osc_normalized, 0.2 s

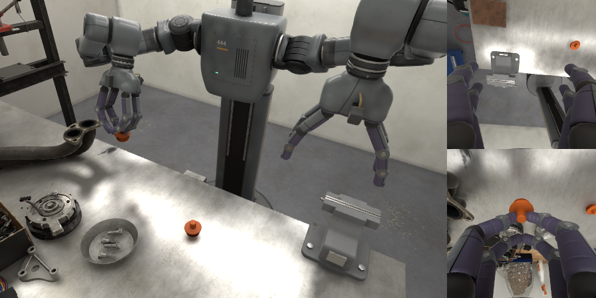R 558 -195 201, 35 0 -94, 1 100 0, 12, tips 22 -15 175, 22 16 175, -22 8 172, -22 -7 172. L 620 396 341, 0 0 -100, 0 -100 0, 151, tips 22 88 176, 22 -88 176, -22 -88 176, -22 88 176. Camera 1132 347 682, -76 -27 -59, -38 92 7

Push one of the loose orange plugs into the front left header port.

[-0.074, -0.284, 0.068, 0.006, 0.006, -0.129, 1.00, 0.000, 0.000, 0.000, 0.000, 0.000, 0.000, 0.000, 0.000, 0.000, 0.000, 0.000, 0.000, 0.000, 0.000, 0.000, 0.000, 0.000, 0.000, -1.00, 0.000, 0.000, 0.000, 0.000, 0.000, 0.000, 0.000, 0.000, 0.000, 0.000, 0.000, 0.000]
